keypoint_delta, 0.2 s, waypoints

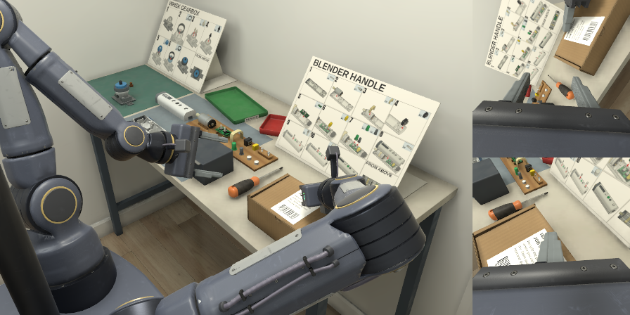R 168 670 845, -16 57 81, 98 0 20, 0. L -56 560 836, 79 47 41, -18 80 -57, 70. Base. Camera 766, -2 56 83, 100 3 0

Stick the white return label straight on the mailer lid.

R501457457462502491540501506 L501500501499501500499501499 B499500500
